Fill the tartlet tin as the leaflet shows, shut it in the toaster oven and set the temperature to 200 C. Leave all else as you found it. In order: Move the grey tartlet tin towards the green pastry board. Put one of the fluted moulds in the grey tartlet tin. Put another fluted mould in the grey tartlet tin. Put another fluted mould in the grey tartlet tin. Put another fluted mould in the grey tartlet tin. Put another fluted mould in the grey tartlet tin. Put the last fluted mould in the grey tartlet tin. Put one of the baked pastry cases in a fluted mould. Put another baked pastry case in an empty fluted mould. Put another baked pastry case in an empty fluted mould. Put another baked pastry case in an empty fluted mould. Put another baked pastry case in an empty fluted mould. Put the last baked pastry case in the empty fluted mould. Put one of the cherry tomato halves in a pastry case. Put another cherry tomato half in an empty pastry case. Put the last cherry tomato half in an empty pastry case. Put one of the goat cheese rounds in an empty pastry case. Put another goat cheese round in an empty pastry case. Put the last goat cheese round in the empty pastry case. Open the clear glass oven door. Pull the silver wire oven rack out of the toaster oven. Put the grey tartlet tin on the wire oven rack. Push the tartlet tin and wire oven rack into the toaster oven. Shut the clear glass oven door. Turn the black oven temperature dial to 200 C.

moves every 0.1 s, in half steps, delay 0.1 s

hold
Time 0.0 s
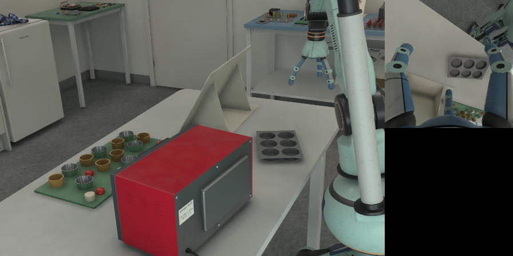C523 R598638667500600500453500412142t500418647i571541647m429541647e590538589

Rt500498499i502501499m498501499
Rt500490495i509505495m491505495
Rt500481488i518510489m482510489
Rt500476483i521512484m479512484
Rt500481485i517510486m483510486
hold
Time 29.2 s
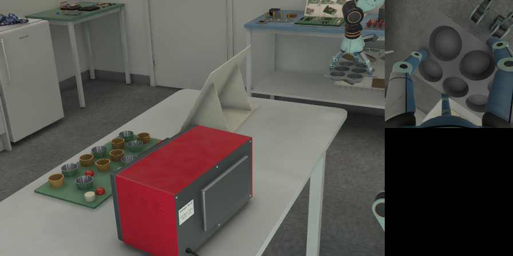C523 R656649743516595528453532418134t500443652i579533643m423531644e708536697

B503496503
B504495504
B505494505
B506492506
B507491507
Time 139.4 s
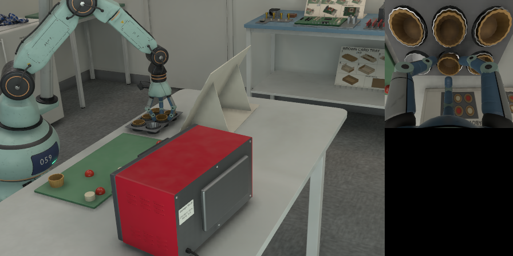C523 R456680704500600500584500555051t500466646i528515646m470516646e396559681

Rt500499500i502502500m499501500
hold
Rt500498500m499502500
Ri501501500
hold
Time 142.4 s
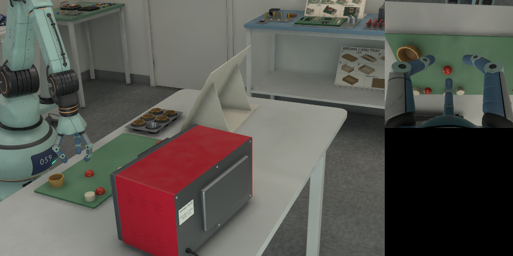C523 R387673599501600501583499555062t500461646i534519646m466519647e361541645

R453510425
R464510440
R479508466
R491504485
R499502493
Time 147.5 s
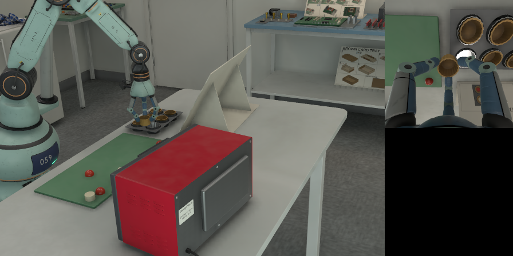C523 R444671684499600499583501555042t500471646i525513646m475514646e384548670

R526504537
R512504518
R504502506
hold
hold
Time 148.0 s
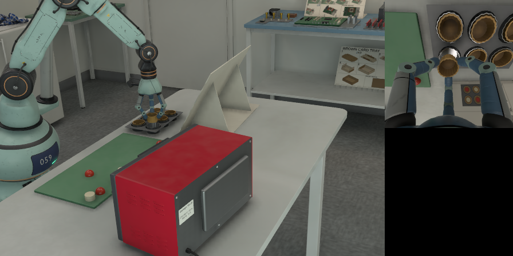C523 R448672689500600500584500555042t500471646i525513646m475514646e387550673

R500500500
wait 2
R500518500
R500536500i494498498
R500540500
R500532500t500503499i496498498m504497499
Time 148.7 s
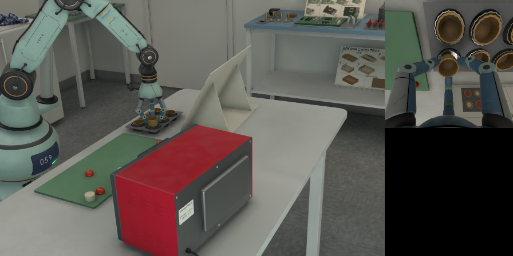C523 R448679689500600500583500555041t500471646i524514646m474514646e390553673

R500518500t500501500i499499500m502499500
Rt500499500i502500500m499501500
Rt500497500i503501500m498502500
Rt500495500i505502500m496503500
hold
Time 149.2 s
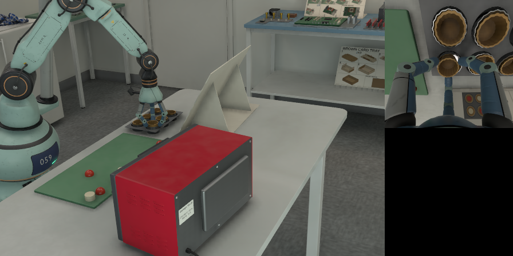C523 R448680689500600500584500555047t500468646i527515646m472515646e391554673

Rt500498500i504502500
Rt500499500i502502500m498501500
Rm499501500
Rt500499501m499501500
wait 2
R500476494t500505500i496498501m504498500
R503456482
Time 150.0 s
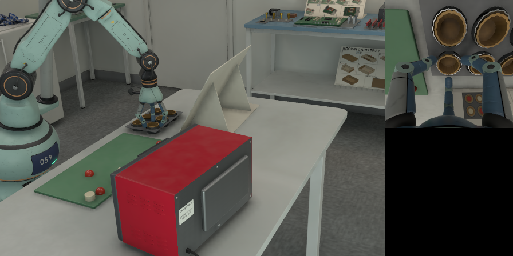C523 R448680689500600500583500555055t500465647i531517646m469518647e390553673

R508462454m504498500
R515482426t500503499i496498499m504498499
R520494413t500507498i492496497m508496497
R518500412t500501500i499500500m501500500
R516508412t500498501
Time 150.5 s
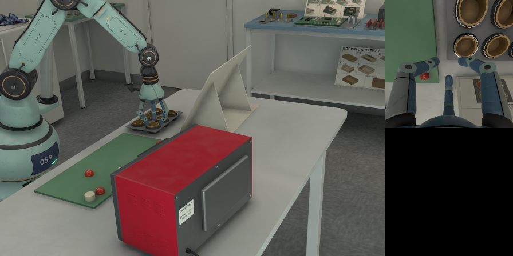C523 R451673672500600500583500555038t500473645i523513645m477514645e388552665

R518514414
R514518428
R511518446
R507512466
R503506482
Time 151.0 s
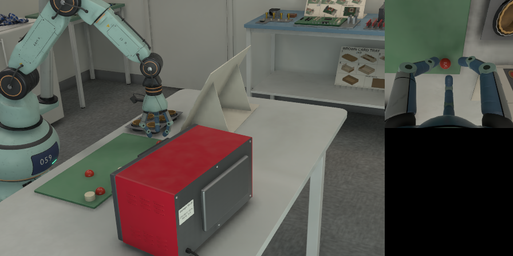C523 R455677653500600500583500555044t500470647i525515647m474515646e392556659

R501502492
hold
hold
hold
R505516498
R510532497
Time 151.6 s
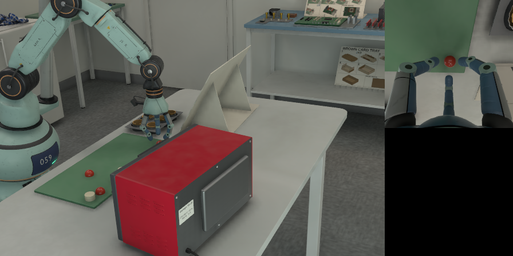C523 R456679651500600500583500555044t500470647i525515647m474515646e393557658

R508534497
R503528499
R500516500
hold
hold
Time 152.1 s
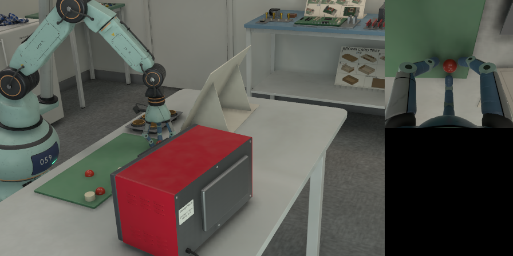C523 R457685651500600500583500555044t500470647i526515647m474515646e396560658

Rt500512500i490494500m510494500
hold
Rt500513500i489494500m510494500
Rt500502499i497498499m503498499
Rt500504498i495497497m504498498
Rt500505497i493496496m506497497
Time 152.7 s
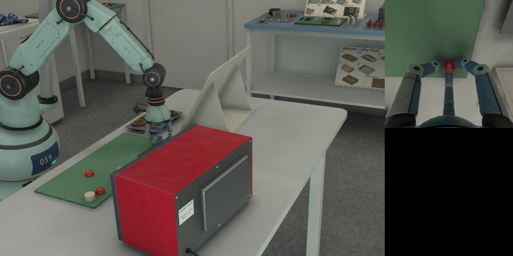C523 R457684651500600500583500555024t500480647i518510647m483510647e396560658

Rt500507497i493495496m506496497
Rt500506498i493496497
hold
hold
R499470502t500504499i496497499m504498499
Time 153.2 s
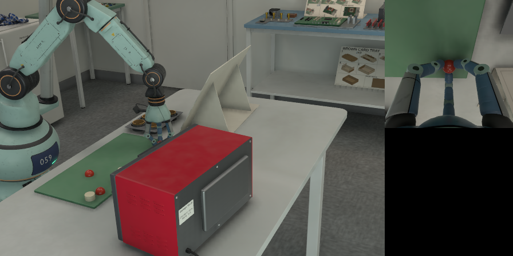C523 R457685651500600500583500555022t500482646i517510646m483510646e396560658

R500444511
R493448543i496496498
R491470576
R489486595
R490496599
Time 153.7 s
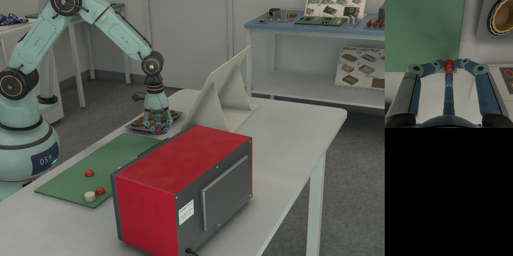C523 R455675663500600499584500555022t500481647i517510647m484510647e391554664

R488500603
R488500605
R488500605i494496497m505497497
R488500603
R488500603t500505497
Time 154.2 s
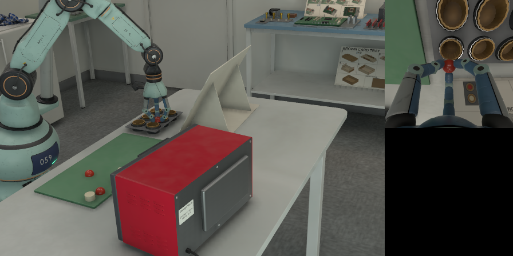C523 R452674691500600499584501555022t500481647i517510647m484510646e390553675

R488500605t500506497i493496497m505497497
R488502603
R487504601
R490506589t500505498
R492506572
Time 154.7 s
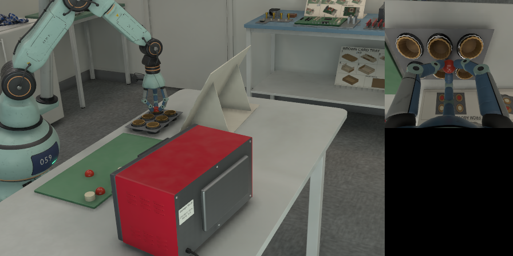C523 R449675721500600499584501555022t500482646i517510646m484510646e392556687

R495506545
R497504518503500499500
R500500506
R501500503
R499500502
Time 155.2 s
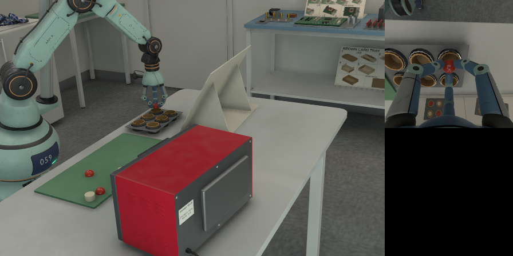C523 R448676727500600500584500555022t500482646i517510646m484510646e392557691

hold
hold
hold
R500512500
R500524500t500504499i495496498m504497499
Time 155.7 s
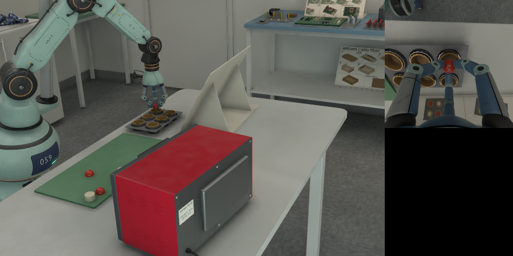C523 R448677727500600500584500555022t500482646i517510646m484510646e393557691

R500518500t500501499i498499499m501499499
Rt500499500i501501500m499501500
Rt500497500i503502500m497502500
R500500500t500495500i505502500m496503500
Rt500494500i505503500m495503500
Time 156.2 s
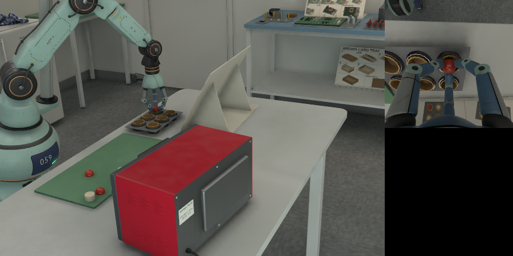C523 R448679727500600500584500555030t500477647i520512647m480512646e394559691

Ri504502500
Rm498501501
hold
hold
R494476483t500496500i503502500m497502500
R486456460
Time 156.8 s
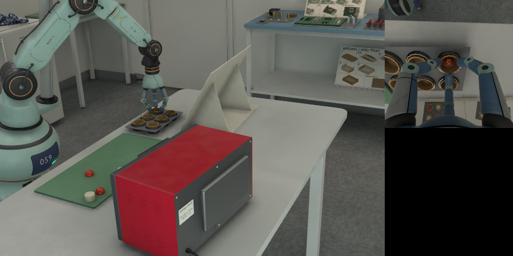C523 R447677726500600500584500555038t500473647i523514647m477514647e392557690

R475468429
R467490407
R464500397m499500500
R462500396
R462500396
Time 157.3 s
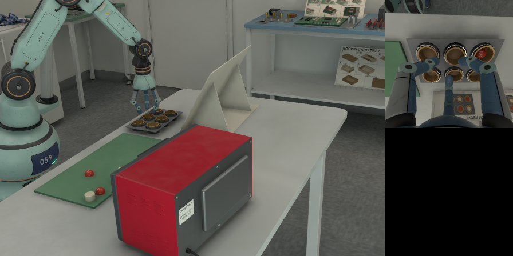C523 R438673699501600501584499555044t500470647i526515647m474515647e383548677

R462500396
R463500394
R463498394
R463500394
R462500396
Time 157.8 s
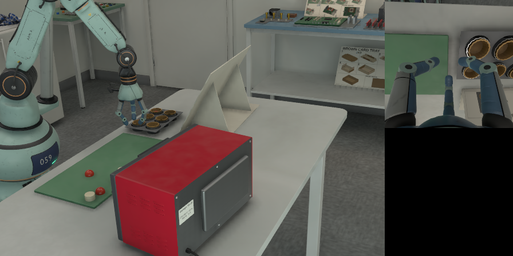C523 R428673673501600501583499555044t500470647i526515647m474515647e374543666

R462500396
R463500394
R463500394
R463500394
R464500397
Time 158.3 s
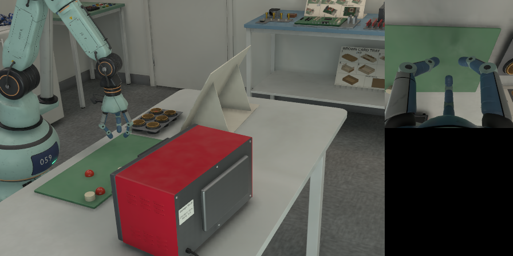C523 R417673642501600501584499555044t500470647i526515647m474515647e368541658

R463500394
R462500392
R463502394
R464506397497500503500
R465512400
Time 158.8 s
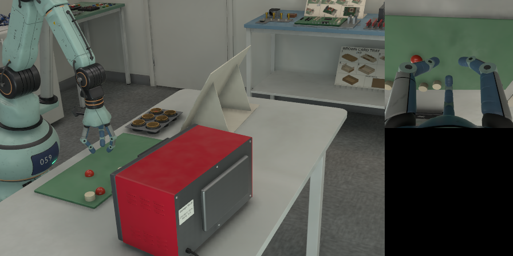C523 R408673616500600501583499555044t500470647i526515647m474515647e367542649

R470518410497500501500
R475520427
R484516455
R493510480
R499502493
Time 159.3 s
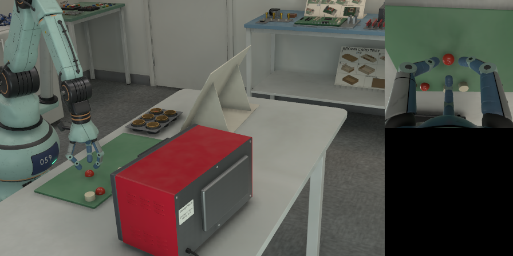C523 R402677600500600501583500555044t500470647i526515647m474515647e369546641

R500500496
hold
hold
hold
R501516503
R501532503
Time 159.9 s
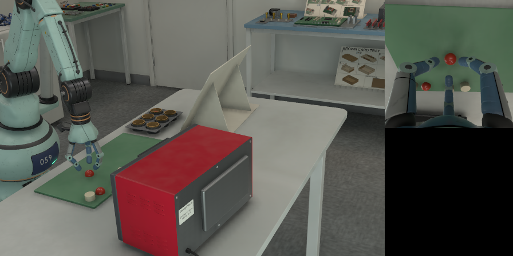C523 R402678599500600500583500555044t500470647i526515647m474515647e370547640

R501534503
R501528503
R499516502
hold
hold
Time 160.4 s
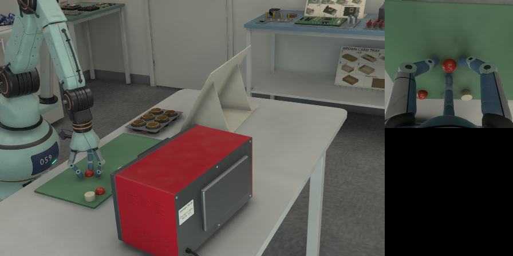C523 R402685600500600500583500555044t500470647i526515647m474515647e373549637

Rt500506500i495497500m505497500
Rt500512500i490494500m510494500
Rt500512500i490494500m510494500
Rt500512500i490494500m511494500
Rt500502499i498498499m502499499
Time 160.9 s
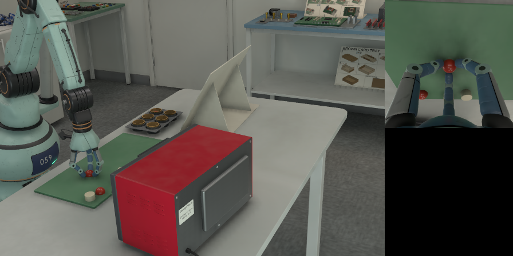C523 R402684600500600500583500555024t500481647i518511647m483510647e373549637

Rt500504497i494496496m505497496
Rm505497496
Rt500507497i492494496m507496497
Rt500507498i492495497
hold
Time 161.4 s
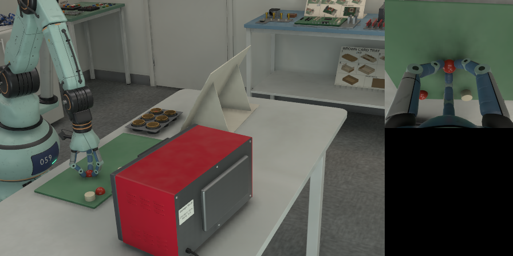C523 R402685600500600500583500555022t500482646i517510646m484509646e373549637

hold
R501470503
R504442510
R513448542
R524472574
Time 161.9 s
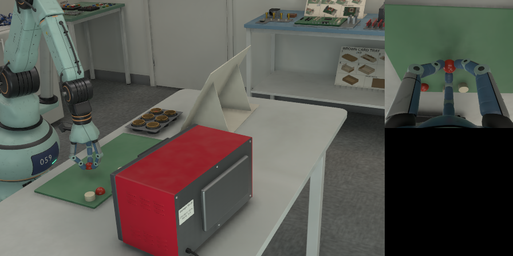C523 R403676604500600500583500555022t500482647i517511646m484509646e368544644

R530488590
R531496599
R534498602
R534500602
R532500602
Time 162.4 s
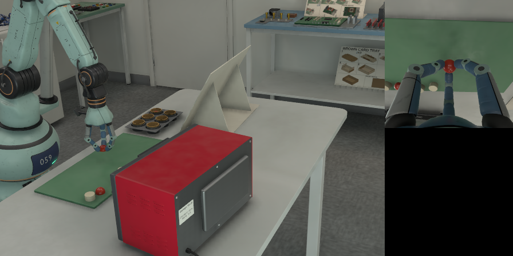C523 R412674631500600499583501555022t500482647i517511646m484509646e367541654

R532500602
R532502602
R532502602
R534500602i493494497
R533500604
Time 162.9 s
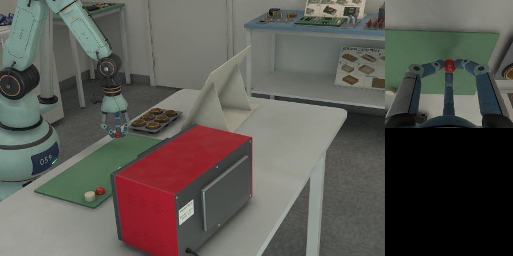C523 R421674658500600499583501555022t500482647i517511646m484509646e370541662

R533502604
R534502602
R532502602
R533504600
R529506589
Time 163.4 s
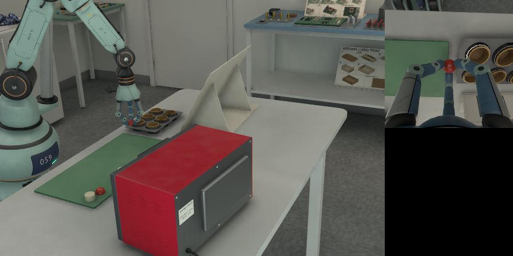C523 R429675686500600499583501555022t500482647i517510647m484509646e377544670

R523508570
R515506543
R507504520503500499500
R501502507
R501500503
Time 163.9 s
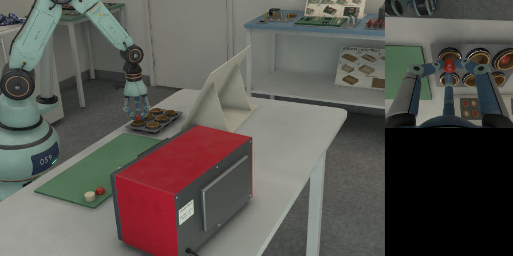C523 R433676697500600500584500555022t500482647i517510647m484509646e381547675

hold
hold
hold
R500512500
R499524502t500505498i494496497m504498498
R499518502t500502499i498498499m501499499
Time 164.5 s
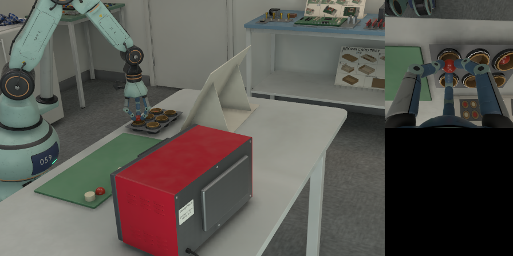C523 R433679697500600500584500555022t500482647i517510647m484509646e383548675

Rt500499500i501501500m499501500
Rt500497500i503502500m497501500
Rt500495500i504502500m496502500
Rt500492500i506503500m494503500
Rt500494500i503502500
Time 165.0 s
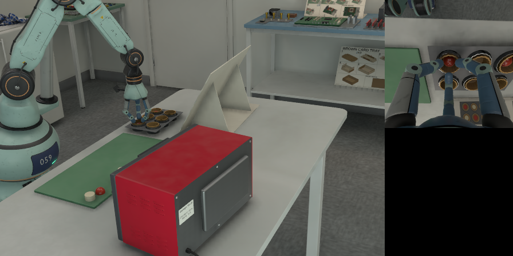C523 R433679697500600500584500555034t500475647i522513647m479512646e383548676

Rt500497500i502501500
hold
hold
R498478484500502500500t500497500i503501500m497502500
R495458464
R491466432500506500500t500497500
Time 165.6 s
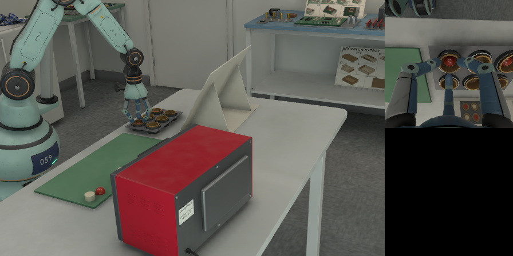C523 R432675693500600500584500554041t500471647i525514647m475514646e380546673

R487488409500508500500
R485500399500510500500
R486500397499510502500
R486500397497508501500
R486500395498508499500
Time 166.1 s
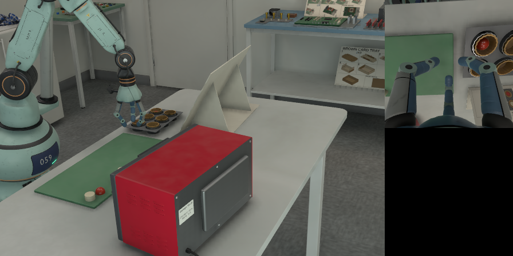C523 R429673669500600501588500548044t500470647i526515647m474515646e374543664

R485500393498510499500
R485500394497510501500
R486500397497508501500
R487500400498508499500
R486500395498510499500
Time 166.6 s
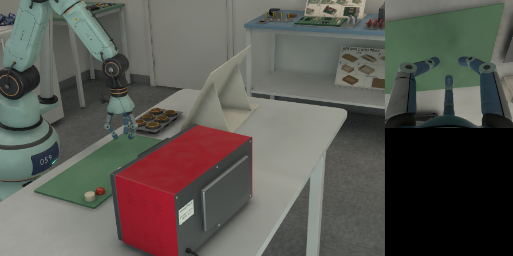C523 R425673638500600501592499540044t500470647i526515647m474515646e372543656

R485502394497510501500
R486502397497510501500
R486500397497508501500
R486500395497508501500
R486502395499510502500
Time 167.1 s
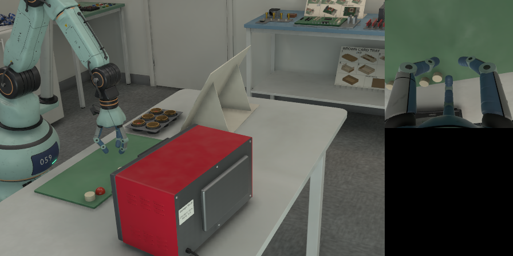C523 R421673612500600500595500532044t500470647i526515647m474515646e374547645

R485502399500510500500
R484502396498508499500
R486506397497508501500
R486512402497506501500
R488518417498504499500
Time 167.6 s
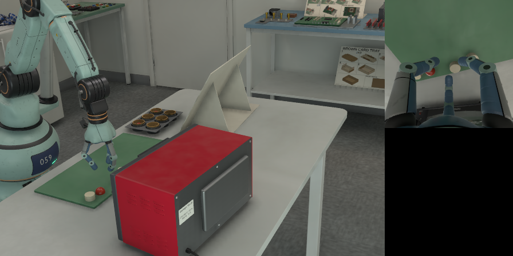C523 R417674582500600501597500524044t500470647i526515647m474515646e376554632

R490520433
R495514459
R498508480
hold
R501500498
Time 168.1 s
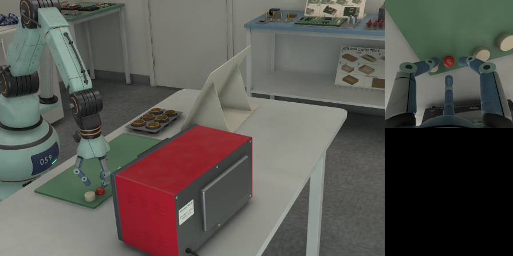C523 R415678571500600501597500523044t500470647i526515647m474515646e377559625

hold
hold
R503516497
R507532494
R506536496
R503528499
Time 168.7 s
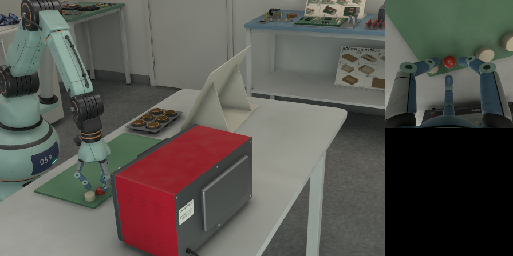C523 R416682570500600500597500523044t500470647i526515647m474515646e379562623

R499514502
hold
R500502500
Rt500506500i495497500m505497500
Rt500512500i489494500m510494500
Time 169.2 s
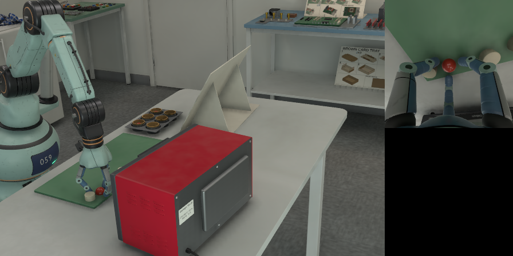C523 R416685571500600500597500523039t500473647i524514647m476514646e379563622

Rt500512500m510494500
Rt500512500i489494500m510494500
Rt500502499i497498499m502499499
Rt500504497i494496496m504498497
Rt500504496
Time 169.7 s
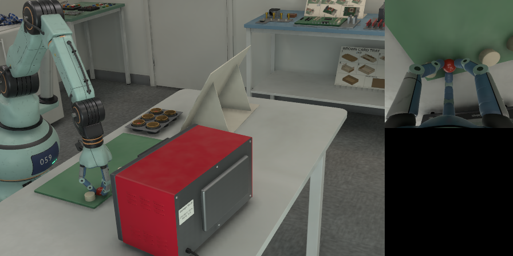C523 R416684571500600500597500523023t500481647i517510647m484509646e379563622

Rt500508497i491494496m507496497
hold
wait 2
R501470503
R502444512
R512448544500496500500
